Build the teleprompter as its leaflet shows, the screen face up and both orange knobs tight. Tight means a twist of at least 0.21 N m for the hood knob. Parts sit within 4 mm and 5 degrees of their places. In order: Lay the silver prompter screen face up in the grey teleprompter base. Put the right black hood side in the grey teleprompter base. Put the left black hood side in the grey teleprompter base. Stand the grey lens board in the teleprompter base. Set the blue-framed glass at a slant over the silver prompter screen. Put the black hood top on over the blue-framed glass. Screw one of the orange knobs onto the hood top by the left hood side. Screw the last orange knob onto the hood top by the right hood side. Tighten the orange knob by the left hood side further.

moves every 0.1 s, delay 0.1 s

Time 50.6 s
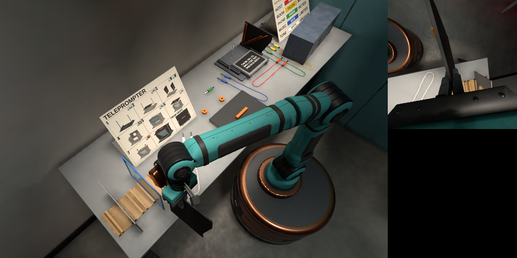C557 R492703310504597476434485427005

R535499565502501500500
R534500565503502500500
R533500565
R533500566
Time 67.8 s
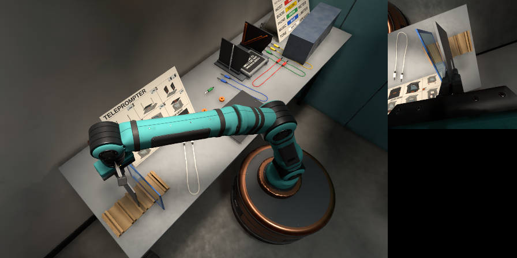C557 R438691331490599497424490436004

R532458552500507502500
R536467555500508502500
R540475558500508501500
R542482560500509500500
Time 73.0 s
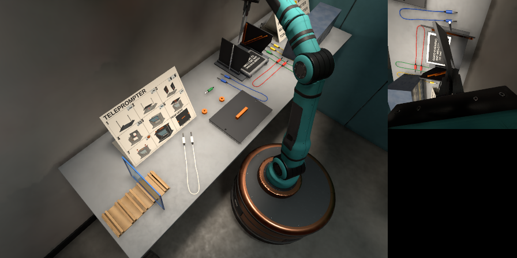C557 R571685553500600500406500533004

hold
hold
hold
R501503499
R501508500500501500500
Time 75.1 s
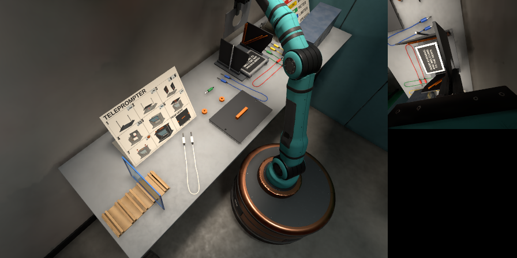C557 R560690562500600500428500569004

hold
R500499498
hold
R500501498
R501502498
R501504498
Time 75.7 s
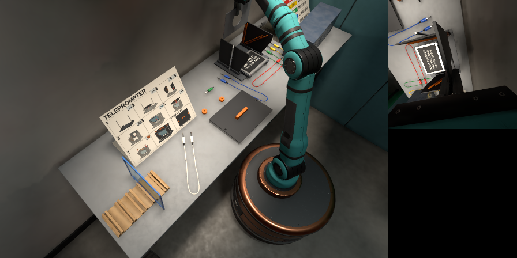C557 R560690562500600500428500569004

R501504498
R500503499
hold
hold
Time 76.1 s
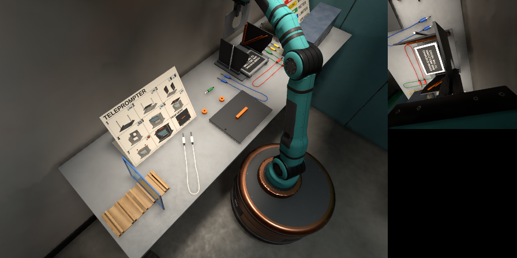C557 R560692562500600500428500569004

hold
hold
R500502498
R500508498
R500518498
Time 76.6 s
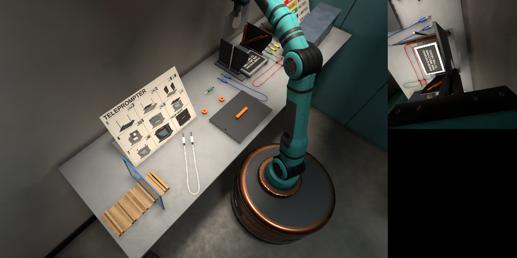C557 R560693562500600500428500569004

R501527499
R501534499
R501537499
R500538498
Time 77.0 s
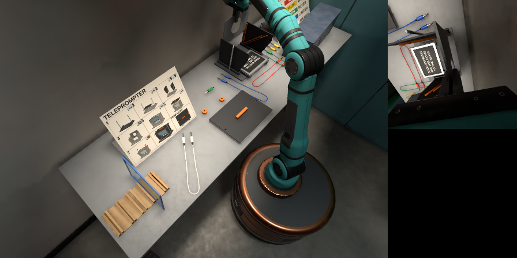C557 R560702562500600500428500569004

R500539498
R500539498
R500538498
R501535499
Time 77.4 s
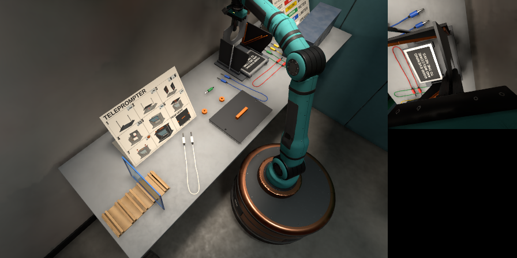C557 R560716562500600500428500569004

R501530499
R501523499
R500515498
R500508498
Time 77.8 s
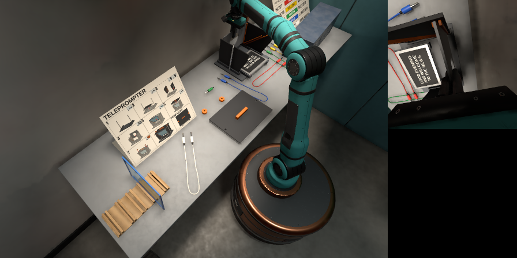C557 R560726562500600500428500569004

R500504498
hold
hold
hold
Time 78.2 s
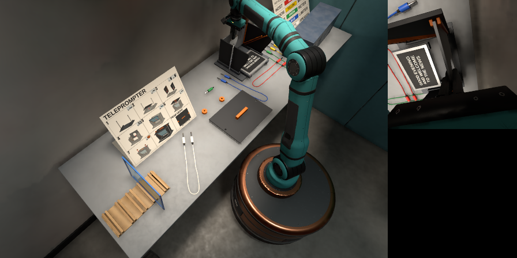C557 R560728562500600500428500569004

R500499499500500500522
hold
hold
hold
hold
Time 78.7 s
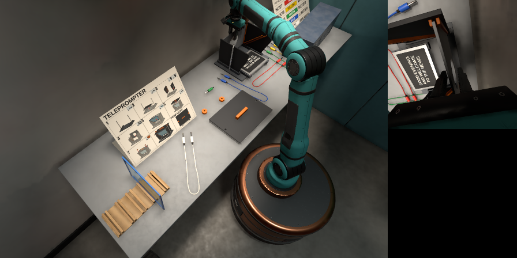C557 R560728562500600500428500569026

hold
R500486498
R500474498500501500500
R498463496500507500500
R497462494500513500500
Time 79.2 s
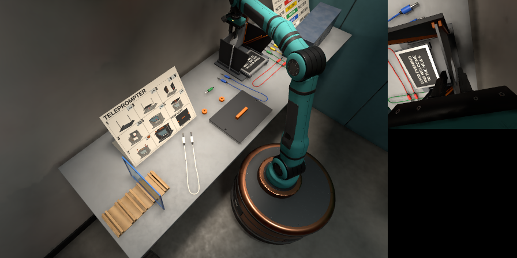C557 R560724562500600500428500570026

R495469492501519500500
R495478490501522500500
R495486488500523500500
R496491486500524501504
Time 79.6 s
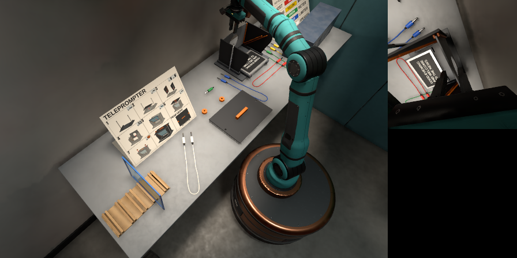C557 R559714560500600501444500583026

R497495485500524501500
R498497483500524500497
R499498482500524500500
R499499482500524500500
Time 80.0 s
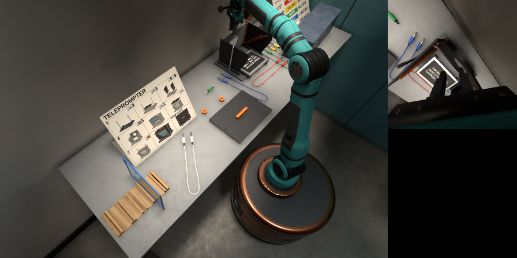C557 R557713555500600501469499595027

R499498482500524500500
R498497482500524500500
R498498482500523500500
R498498483500523500500
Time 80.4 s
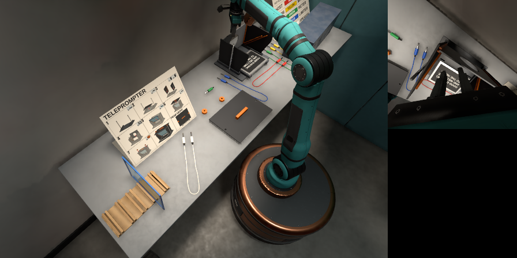C557 R557713550500600501497499600027

R499498482500524500500
R499498482500524500500
R498498482500524501500
R498499482500524501500
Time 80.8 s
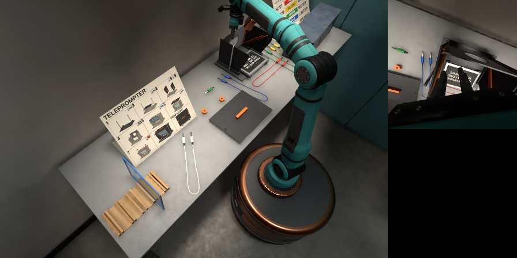C557 R556713544500600501524499597027

R498499482500524500500
R498499482499524500500
R498499482499523500500
R498499483499522500500
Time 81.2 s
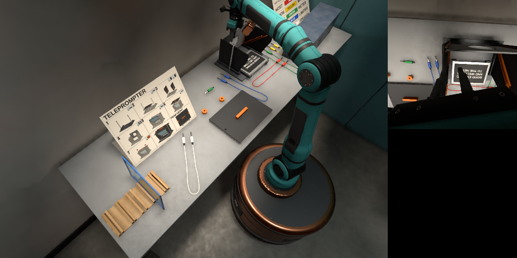C557 R555713539500600500550500587027

R499499485500519500500
R499498487500516500500
R500499491500510500500
R500499495
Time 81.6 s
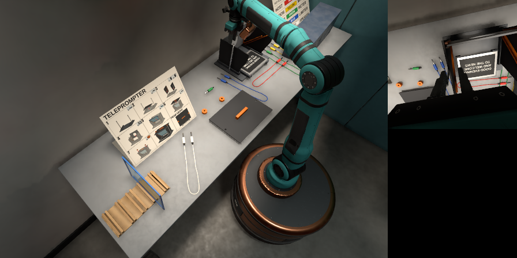C557 R555713534500600500568500574027

hold
hold
R500501499
R500505499
R500511499
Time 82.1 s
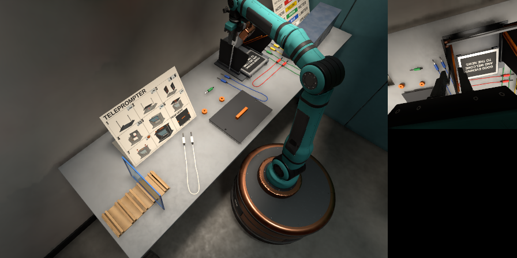C557 R555713534500600500569500572027

R500517498
R501521498
R501524498
R501524499
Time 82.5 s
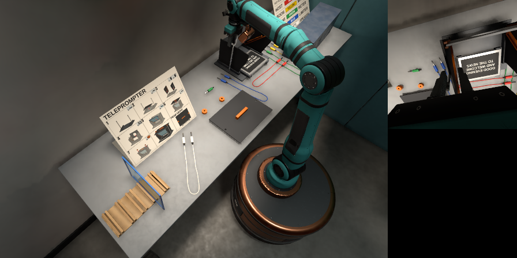C557 R555718534500600500569500572027

R500523499
R500517499
R500512499
hold
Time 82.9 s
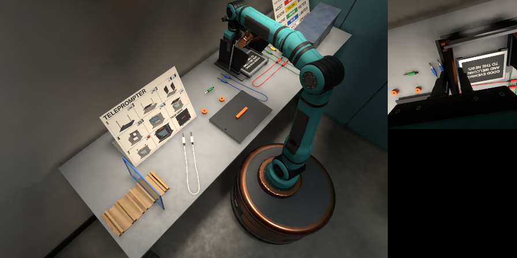C557 R555727534500600500569500572027

R501502500
R503499501
R504498502
R505498503
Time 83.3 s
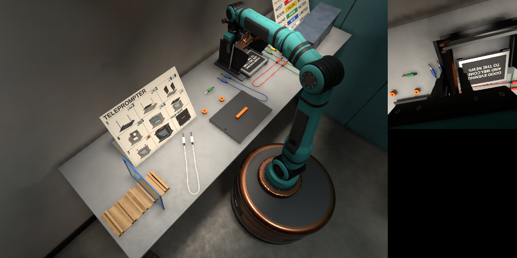C557 R555728534500600500569500572027

R505498503
R504499503
hold
hold
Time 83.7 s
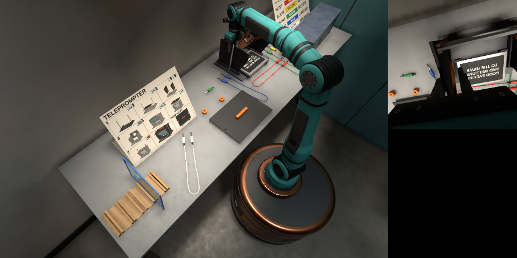C557 R556728535500600500569500572027

hold
R499486497
R497473495
R494459494501494500500
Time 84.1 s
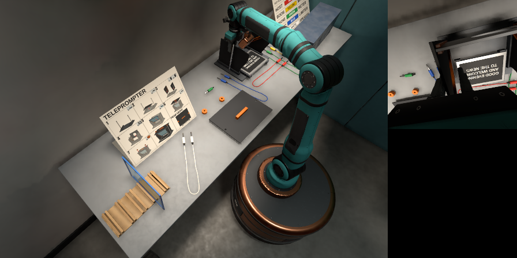C557 R557728536500600500569500572027

R493455495501488500500
R492458495501481500500
R490465492500478500505
R487473485500476500500
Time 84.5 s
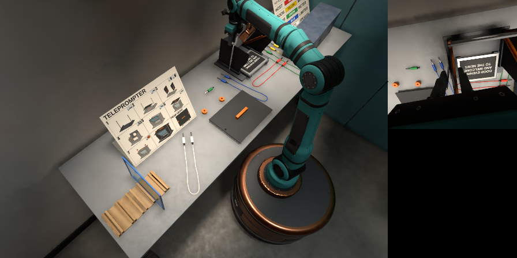C557 R555714534500600501561499579027

R483479477500476500500
R478484467501476500500
R474488457501476500500
R470492448501476500500
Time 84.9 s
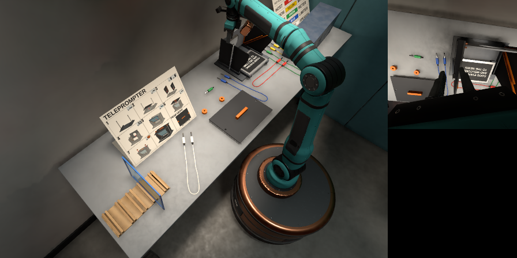C557 R549707528500600501537499593032

R468496441500476500500
R467499438499476501500
R467500436499476501500
R468500436500476501500
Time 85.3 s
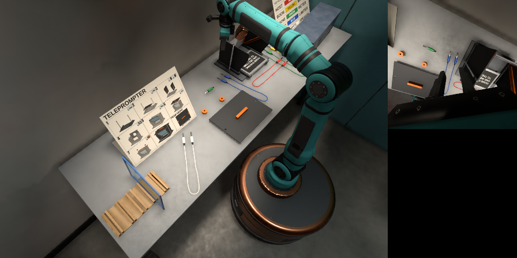C557 R539705511500600501510499599032

R468500436500476501500
R470500438500476501500
R471500439499476500500
R472500440499476500500
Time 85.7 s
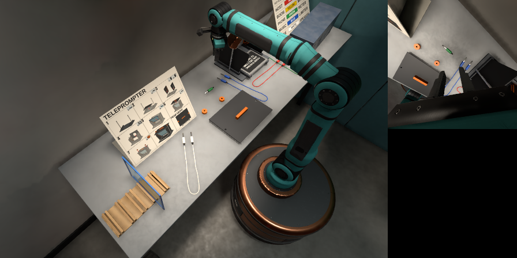C557 R528706490499600502483498598032

R472500440499476501500
R472500440500475501500
R472500440500475501500
R472500440500475501500
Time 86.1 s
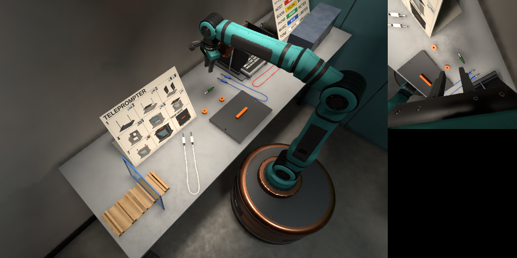C557 R518706471499600501456499590032

R471500439499476501500
R471500439499476501500
R470500438499476501500
R470501438499476501500
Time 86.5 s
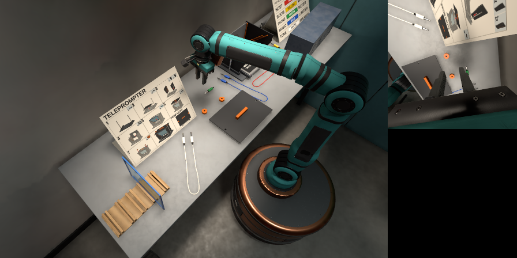C557 R509707451498600501433498574032

R471501437500475500500
R471501438500475500500
R471500438500475501500
R471500439499476501500
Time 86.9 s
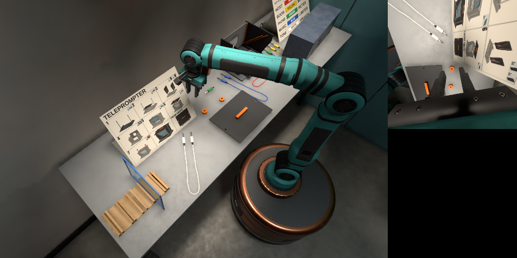C557 R499707431498600501415498552032

R472500439499476501500
R472500439499476500500
R472500439499476500500
R472500439499476501500
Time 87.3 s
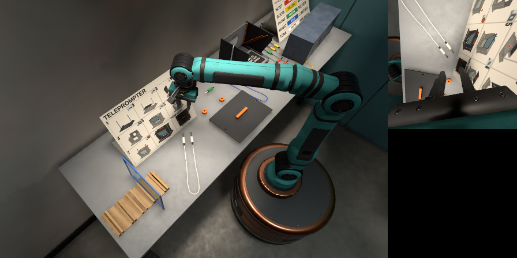C557 R489707411498600501404498526032

R472500439499476501500
R472500439499475501500
R472500439499475500500
R472500439499475500500
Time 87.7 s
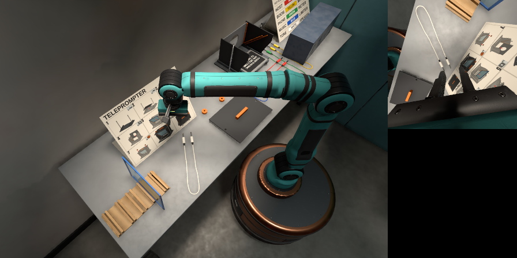C557 R479708390498600500400498499032

R472500439500476501500
R472500439500476501500
R472499439500476501500
R472500439499476500500
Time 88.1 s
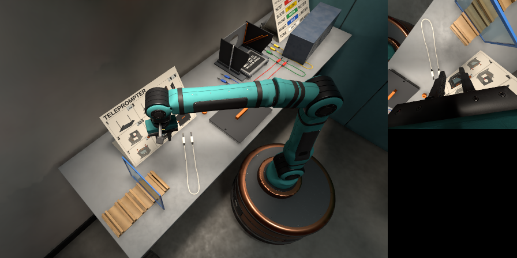C557 R470708370498600500404498470032

R472499439499476500500
R473499440499476500500
R474499442499477501500
R477499449499479501500
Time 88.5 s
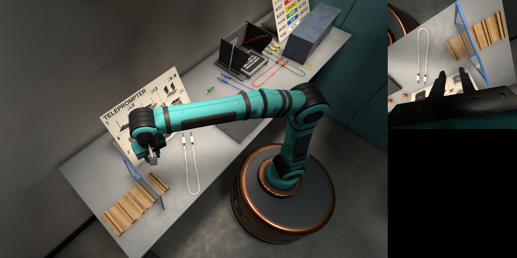C557 R460708350498600499416498445032

R482499459499483501500
R489499474
R496499488500495500500
hold
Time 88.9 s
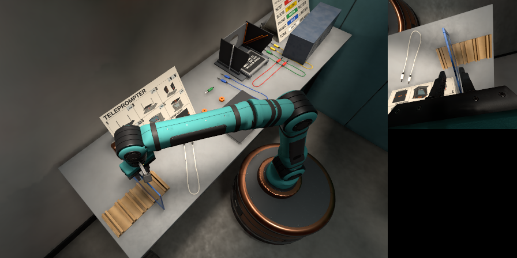C557 R453708335498600498430497429032

hold
hold
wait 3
R502499502
hold
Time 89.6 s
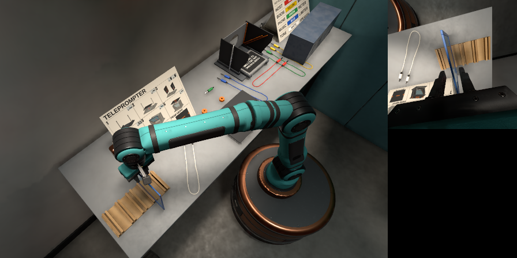C557 R453708334498600498431498428032

hold
R502498501
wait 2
R501502500
R501508500
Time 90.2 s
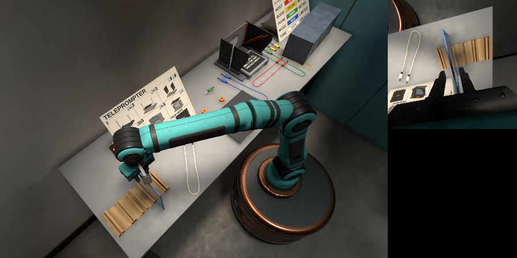C557 R453709335498600498431498428032

R501518500
R502526500
R502530501
R502529501
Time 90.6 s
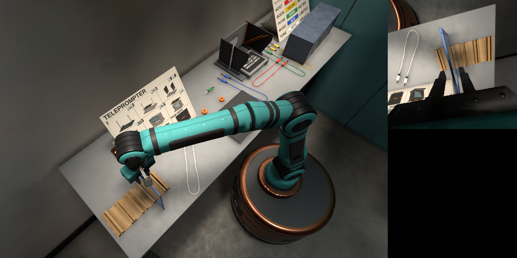C557 R453715335498600499431498428032

R501522501
R501514500
R501506500
hold
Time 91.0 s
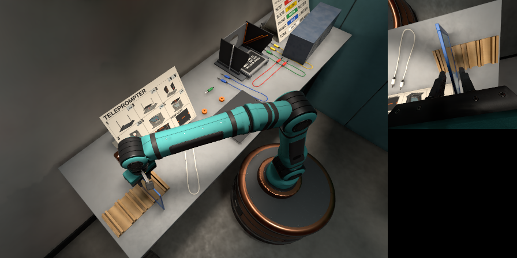C557 R453723335498600498431498428032

hold
R501499500499500500468
hold
hold
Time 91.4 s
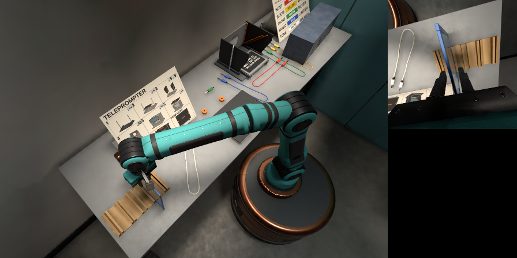C557 R453723335498600498431497428018

hold
R502498500
R502495500
R502490500
R502482501
